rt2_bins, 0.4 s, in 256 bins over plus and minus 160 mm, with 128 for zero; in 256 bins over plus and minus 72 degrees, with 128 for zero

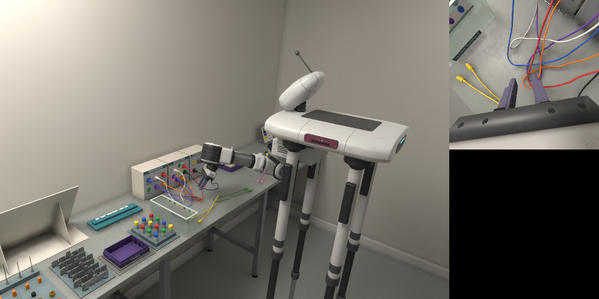R 680 74 100, 28 39 -88, 81 -59 0, 29. Base. Camera -394 1360 966, 54 -76 -35, -80 -60 6

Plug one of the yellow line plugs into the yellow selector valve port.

0 71 195 126 121 132 167 189 128 128 128
